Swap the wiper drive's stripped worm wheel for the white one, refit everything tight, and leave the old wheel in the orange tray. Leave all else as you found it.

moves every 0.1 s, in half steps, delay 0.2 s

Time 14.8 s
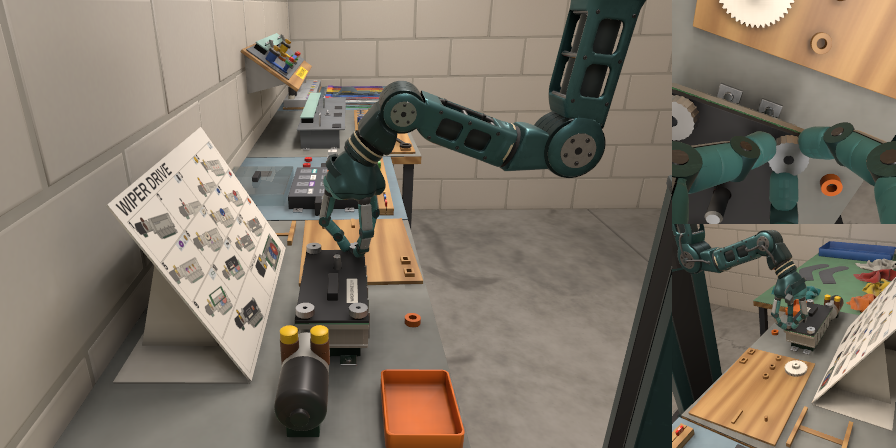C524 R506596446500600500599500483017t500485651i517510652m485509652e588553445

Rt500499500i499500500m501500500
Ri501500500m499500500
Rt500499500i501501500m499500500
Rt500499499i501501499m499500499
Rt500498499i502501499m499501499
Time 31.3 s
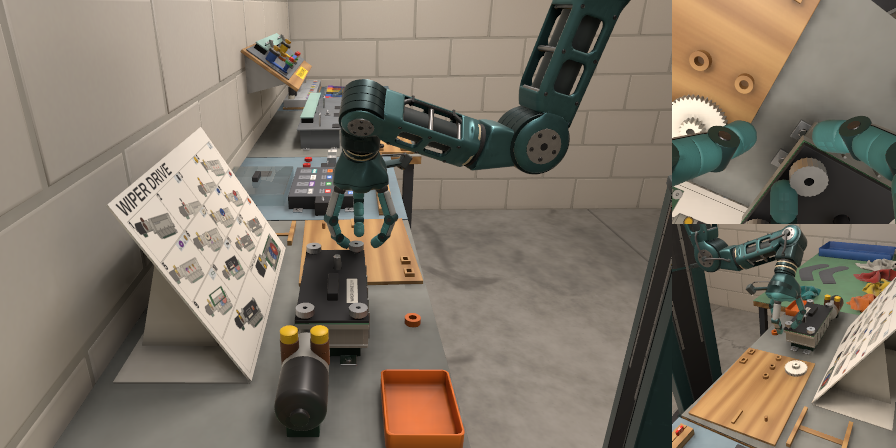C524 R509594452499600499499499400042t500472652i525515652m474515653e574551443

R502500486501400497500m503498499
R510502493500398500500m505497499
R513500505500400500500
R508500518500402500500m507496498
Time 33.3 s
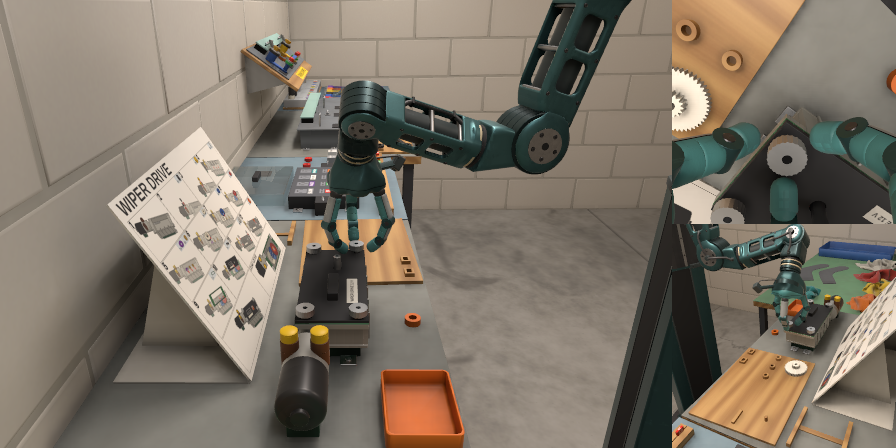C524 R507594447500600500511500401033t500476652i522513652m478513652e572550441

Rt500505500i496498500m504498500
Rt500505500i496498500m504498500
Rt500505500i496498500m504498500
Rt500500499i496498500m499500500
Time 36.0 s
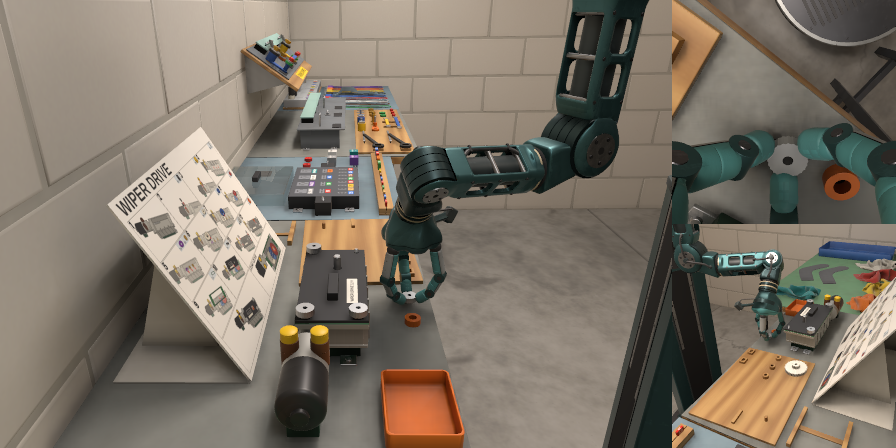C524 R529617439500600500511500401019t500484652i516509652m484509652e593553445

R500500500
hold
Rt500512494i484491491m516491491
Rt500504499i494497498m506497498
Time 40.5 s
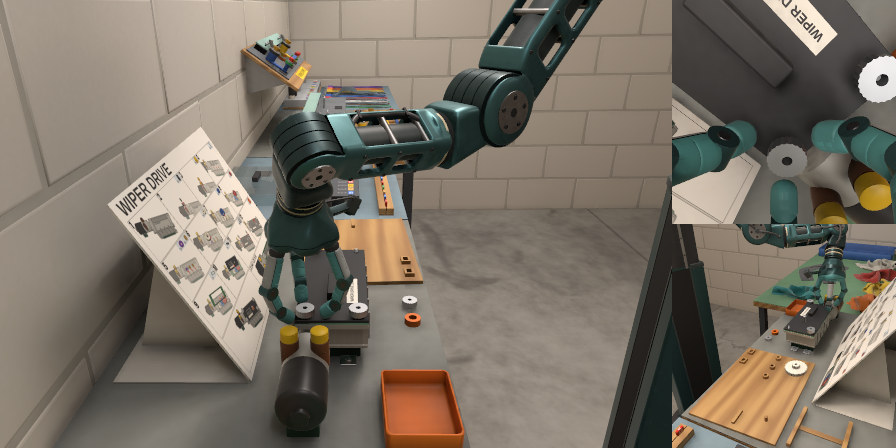C524 R488595399500600500522500403040t500471652i525514652m475514652e548533416

Rt500505500
Rt500505500i496498500m504498500
Rt500505500i496498500m504498500
Rt500505500i496498500m504498500
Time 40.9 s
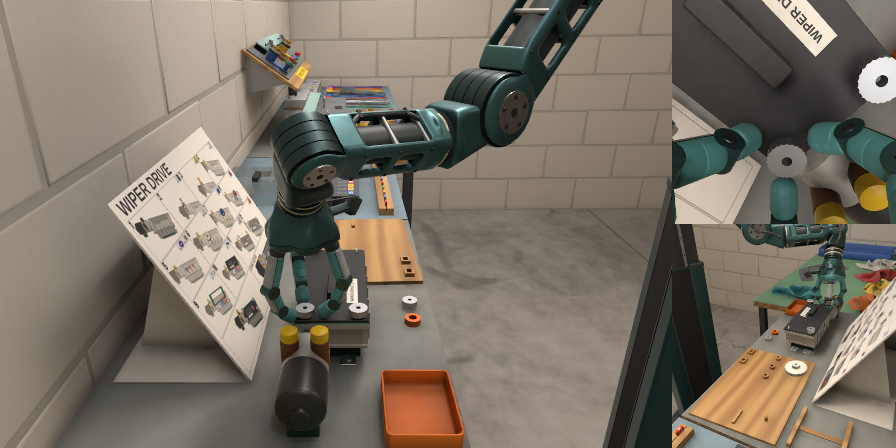C524 R488595399500600500522500403033t500476652i522513652m478513652e548533416

Rt500505500i496498500m504498500
Rt500505500i496498500m499500500
Rt500505500i499500500
Rt500505497i492496496m509495496
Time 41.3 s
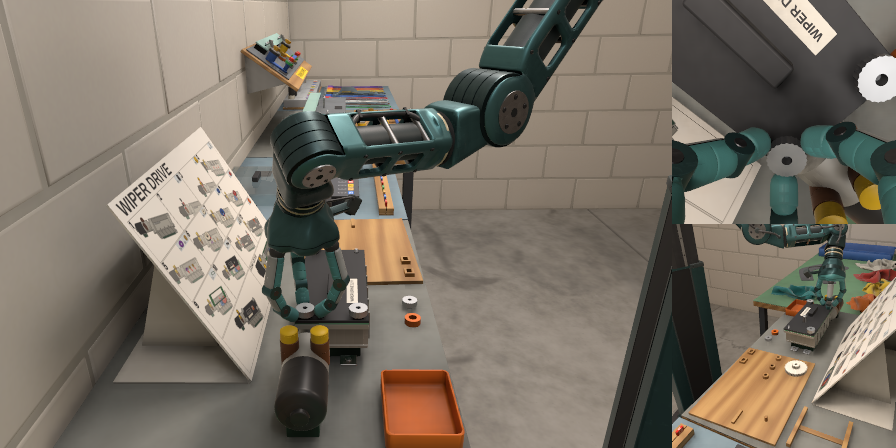C524 R488595399500600500522500403024t500482652i518510652m481511653e548533416

Rt500514492i481489489m520488489
Rt500517490i477487485m524486486
R500500500500492500500t500519489i474485483m525485484
R500498500500452500500
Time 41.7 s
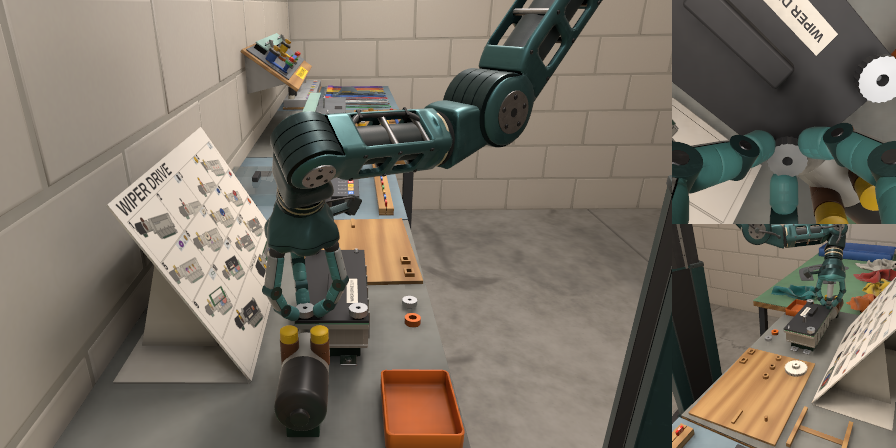C524 R488595399500600500522500402019t500485652i517510652m483510652e548533416

R499498498500408500500m524486485
R499498498500386500500t500519489i473484482m526486484
R501498497498382501500t500522486i470482478m529484480
R502498499498382501500t500525485i467481475m531482477
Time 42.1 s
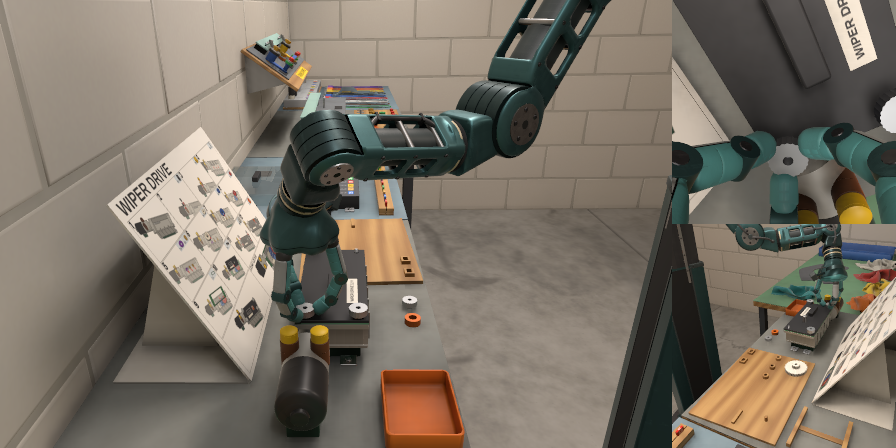C524 R487595399501600500571499429018t500485651i516510652m484509652e556540421

R502498499499390503500t500526483i466480473m533482475
R502498499499430503500
Rt500525484i466480473
R503498501500496500500
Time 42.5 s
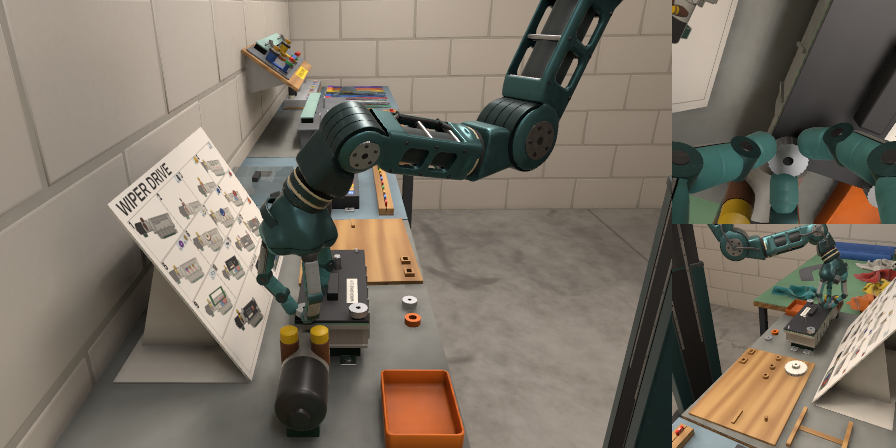C524 R487595398500600500600500494018t500486651i516509652m484509651e563545428

hold
Rt500520488i473484481m526486483
Rt500507497i490494495m509495496
Rt500499500i500500501m499500500
Rt500499500i501500500
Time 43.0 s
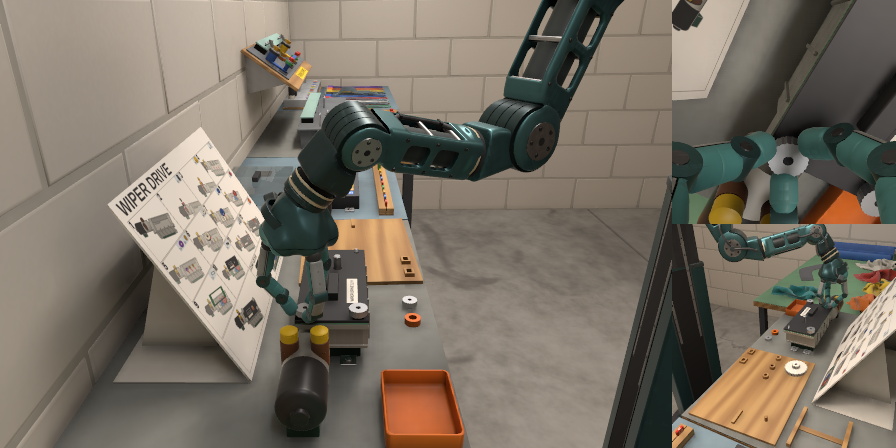C524 R487595398500600500600500496019t500485651i517510652m484510652e563546428

Rt500499499i501501499m499501499
Rt500499499i502501499m499501499
Rt500494500i505503500m496503500
Rt500489500i507504500m492505500
Rt500490501i505503501m494503501
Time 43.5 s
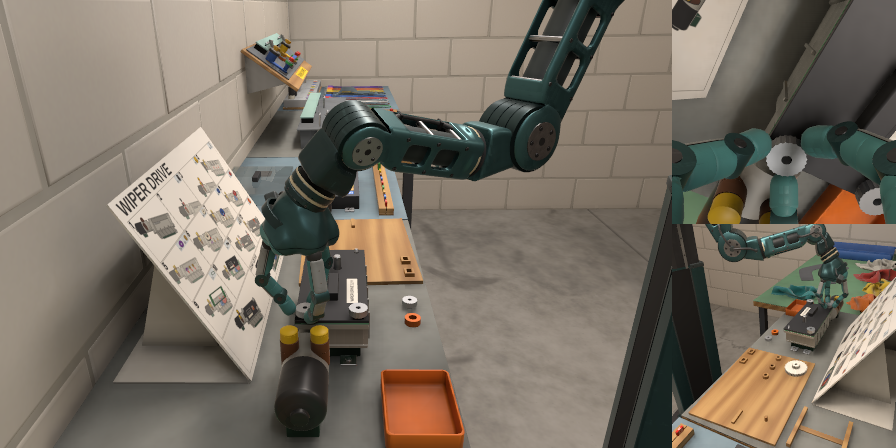C524 R487595398500600500600500496027t500480651i520511652m480511651e563546428

Rt500495501m497502501
R500500500500506500500
R500498500500540500500
R501494502500578500500
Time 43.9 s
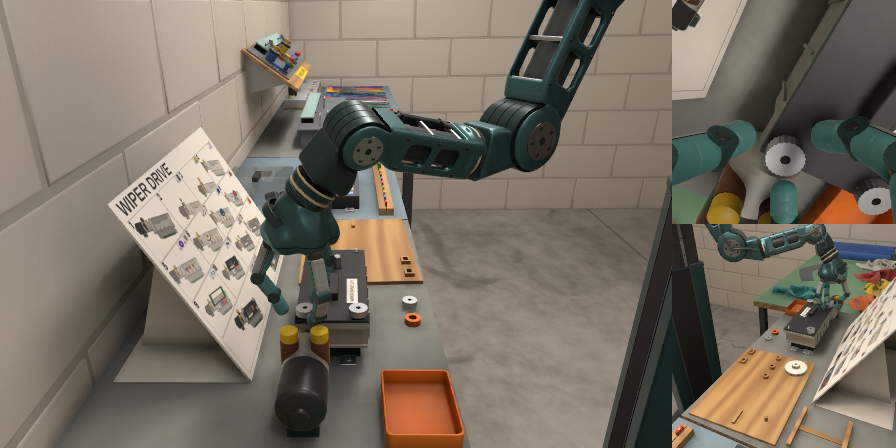C524 R487595398500600500600500494041t500471653i525514653m475515652e563546428

R500494500500596500500
R498498501500598500500
R498500501500598500500
R497500499500598500500
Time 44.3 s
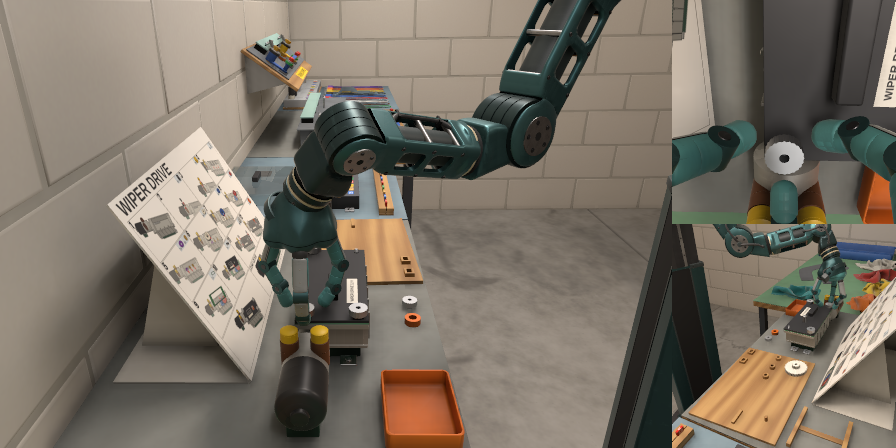C524 R488595399500600499577500436041t500471653i525514653m475515653e557541422

R489500490502588499500
R480502478502576499500
R474502481500572500500
R476502506500572500500
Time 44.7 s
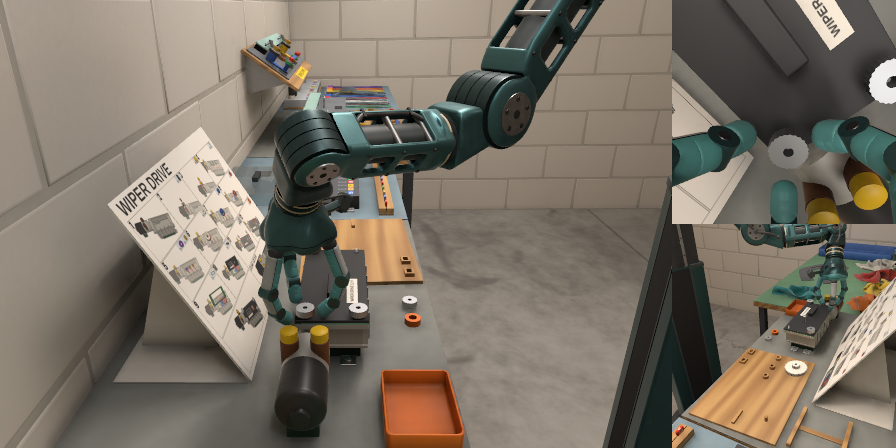C524 R486595397500600500528500404041t500471653i525514653m475515653e549534417

R480500529500568500500
R493500523499522498500
R506500508500470500500
R515502500500438500500
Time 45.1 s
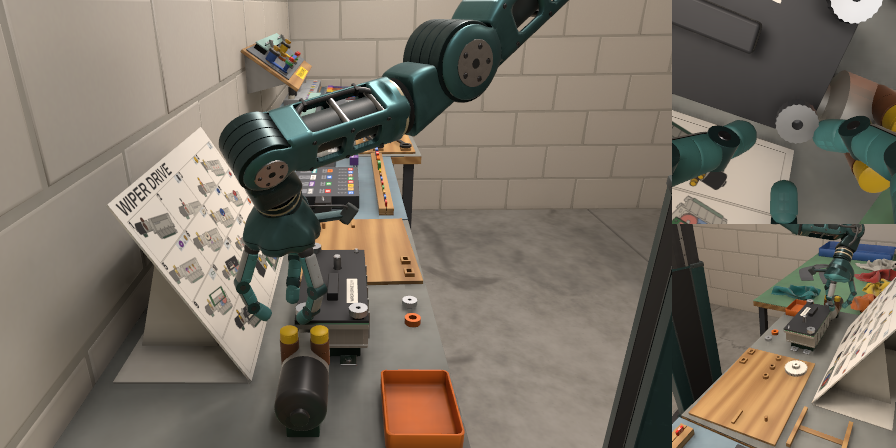C524 R481595399500600499482499402043t500471653i528516654m475515653e534518412

R519502503502422499500i496498498
R513500510502414499500i495497498
R502500514501410502500
R490500513501410502500i494496498
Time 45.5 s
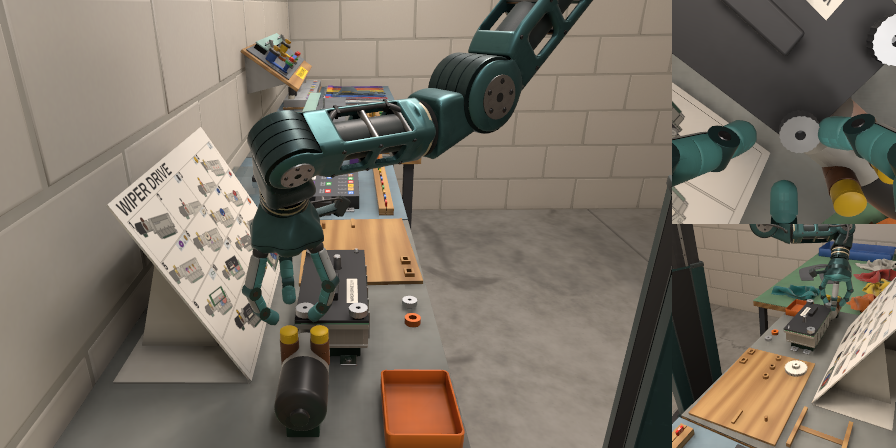C524 R484595398500600499525499403044t500471653i528516653m475515653e542528415

R480502504501410502500i492496498
R479500503501432502500i492495497
R499500518499496503500i491495497
R521500523499556503500i491495497
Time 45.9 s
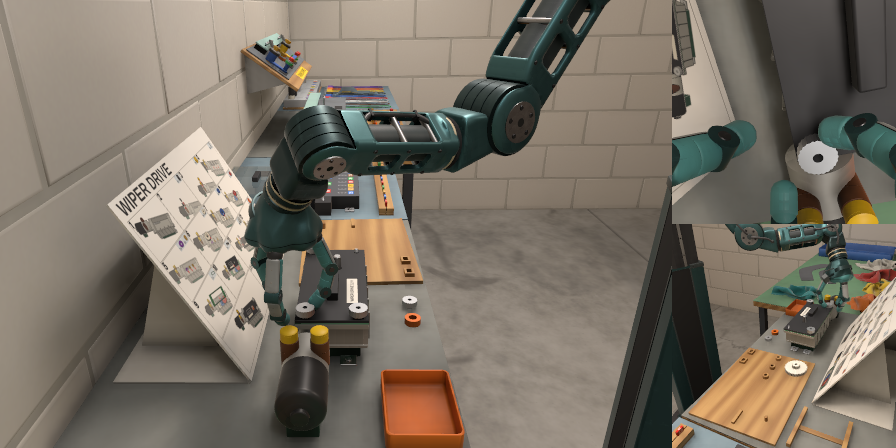C524 R482595400501600500580499440043t500471653i528516653m475515653e552538421

R537502499500582500500i497498500
R533500470502584499500i503502502
R506500464502576499500
R479500468502568499500i504502501
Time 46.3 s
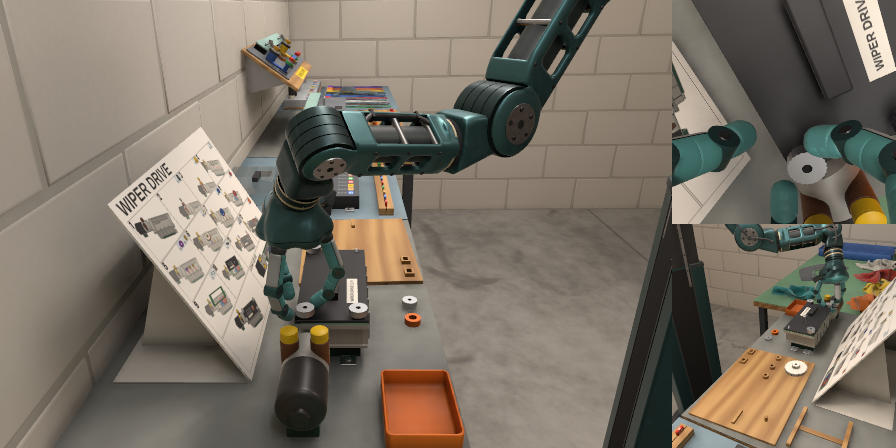C524 R486595401500600499548499412038t500471653i521512651m475515653e552538421

R470498487501566497500
R474498516499570498500
R483500531500556500500
R497500519500506500500
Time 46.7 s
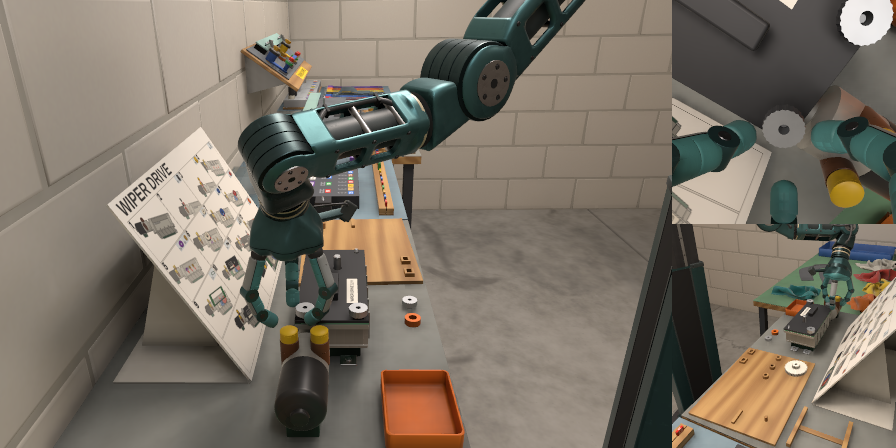C524 R482595397500600500491500400041t500471653i525514653m475515653e536520412

R510500502500460500500
R517502499500432500500i495497499
R515500504501418502500
R507502512501412502500i494497498
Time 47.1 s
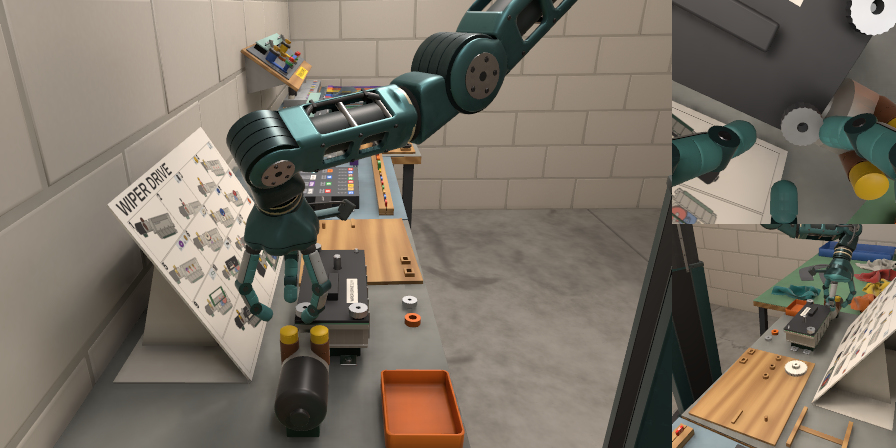C524 R483595398500600499507499400044t500471653i528516653m475515653e540526414

R498502516503410501500
R487500510501410502500i492496498
R478500501501410502500i492495497
R485500505501450502500i491495497
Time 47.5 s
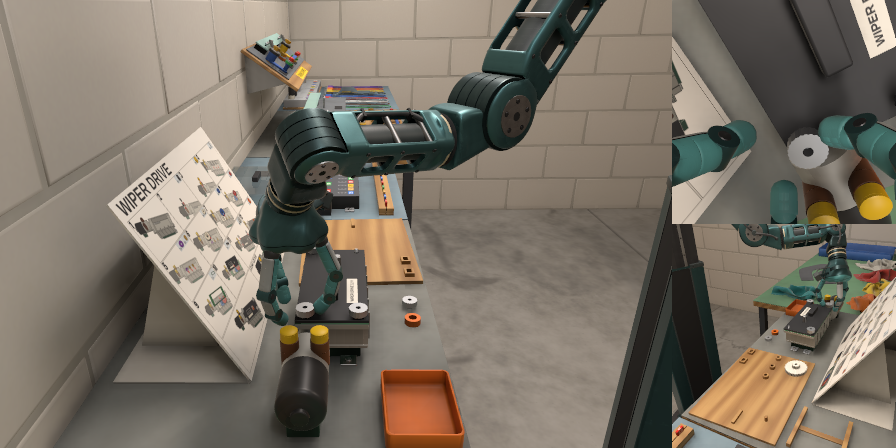C524 R484595399501600500559499419044t500471653i529517654m475515653e549535418

R505498522501518502500i490494497
R527500517501568502500
R539500489501584502500i498499500
R526500469500582500500i504502501
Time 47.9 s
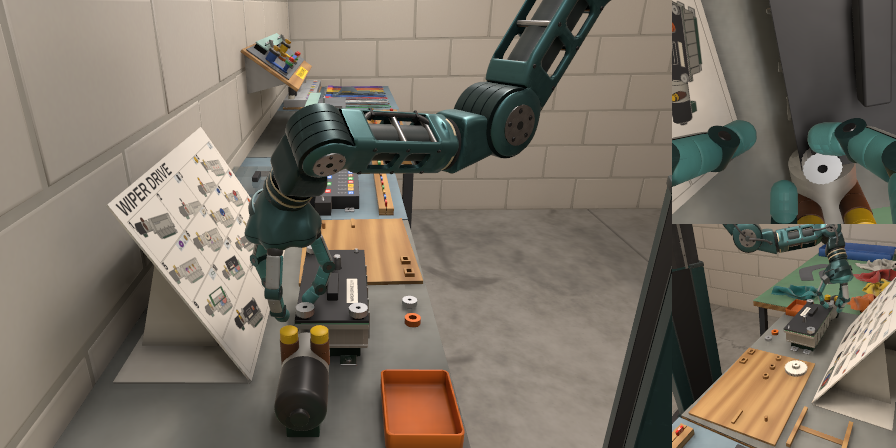C524 R483595402501600500569499428038t500471653i521512651m475515653e553539422

R497500464500572500500i505503502
R476500469501564497500
R478500484501542497500
R491498495502518499500
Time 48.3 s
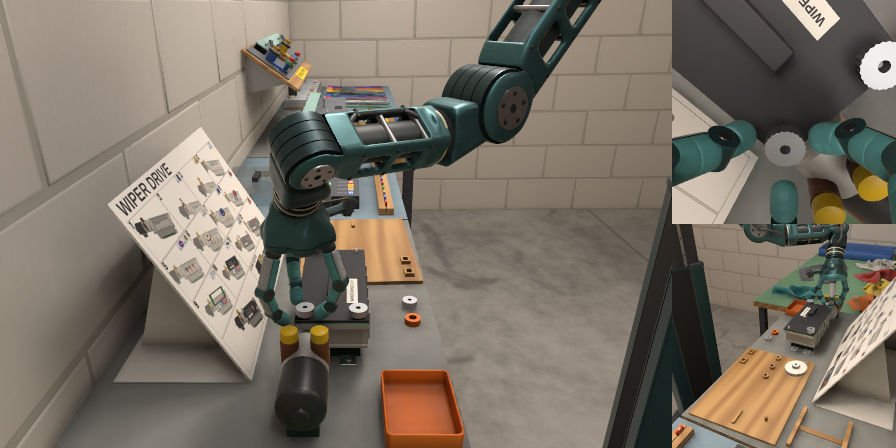C524 R486595396499600499519499402040t500471653i524514652m475515653e547532415

hold
hold
hold
hold
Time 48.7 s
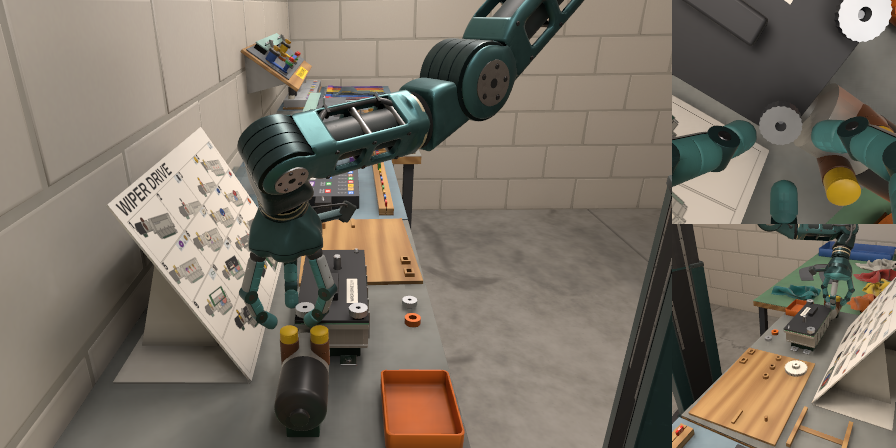C524 R484595395500600500505500400041t500471653i525514653m475515653e540524411

R488502518500532500500
R480502533500562500500
R487500525500530500500
R503498507500476500500
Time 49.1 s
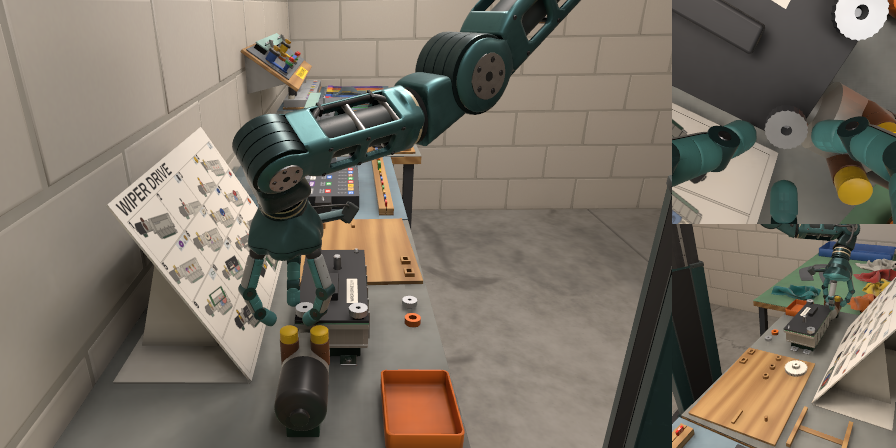C524 R482595397500600500490500401041t500471653i525514653m475515653e538522411

R515500500500444500500i496498498
R517500504500426500500i495497498
R513500510500416500500i494497498
R504500514502412499500
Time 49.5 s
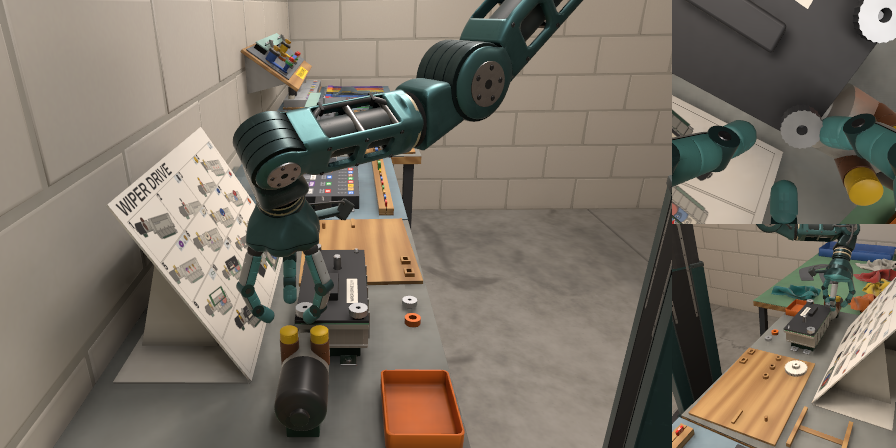C524 R483595398500600499507499400044t500471653i528516653m475515653e539524413

R492500512501410502500i493496498
R482500504501410502500i492495497
R478498499501422502500i491495497
R495498513501482502500i491495497
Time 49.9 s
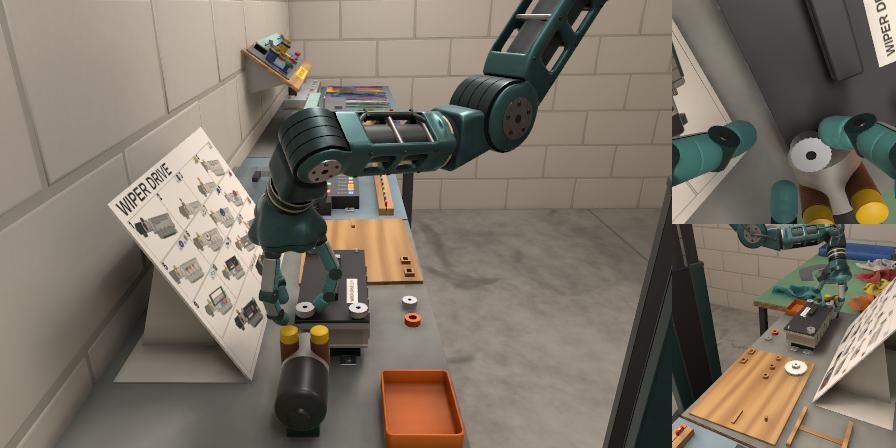C524 R483595400501600499565499424044t500471653i529517653m475515653e550536419

R516498526499548503500i491495497
R535500504501580502500
R535500476502584499500i502501501
R512500464502576499500i505503502
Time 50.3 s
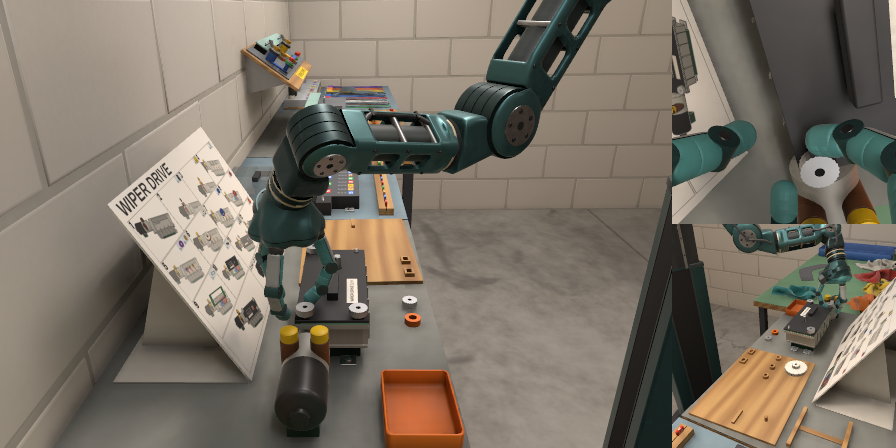C524 R485595402500600499557499418037t500471653i520511650m475515653e552538421

R483500466502568499500i505503502
R470498481500566500500
R472498510500570500500
R481500530499564498500
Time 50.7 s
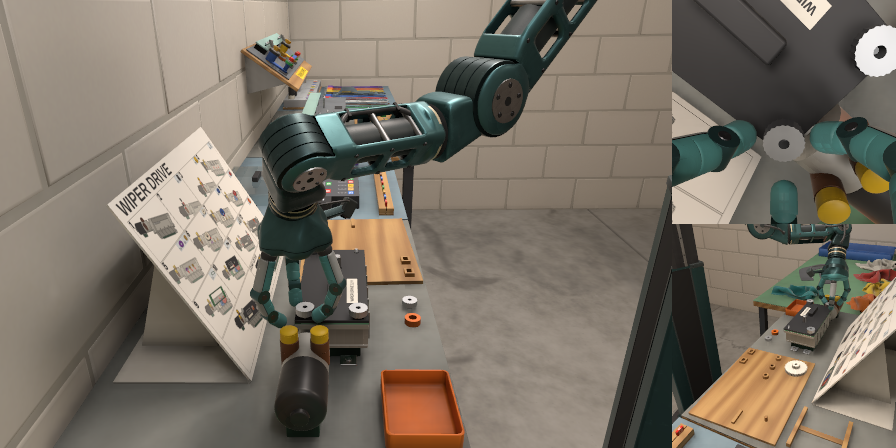C524 R484595395500600500507500400041t500471653i525514652m475515653e540525412

R496498521499518498500
R509498505500466500500
R517502499502436499500i497498499
R518502505502422499500i495497499
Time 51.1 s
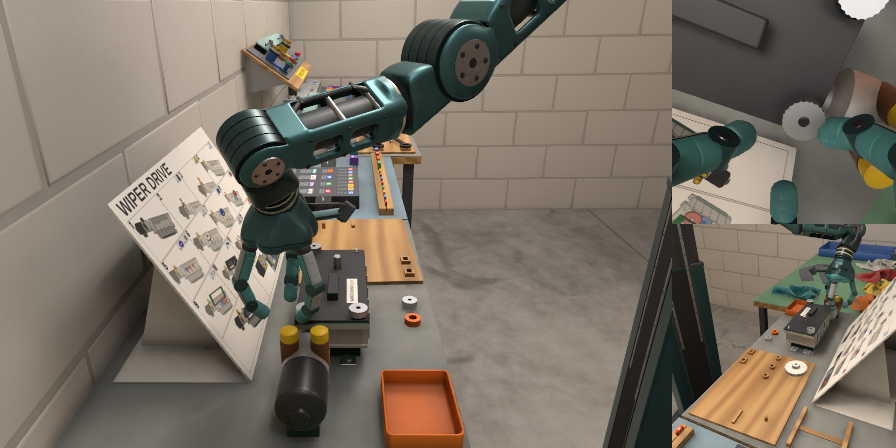C524 R481595398500600499491499400044t500471653i528516653m475515653e536521413

R511500510501414502500
R500500515501410502500i494497499
R490500511501408502500i493496498
R479500503501410502500i492495497
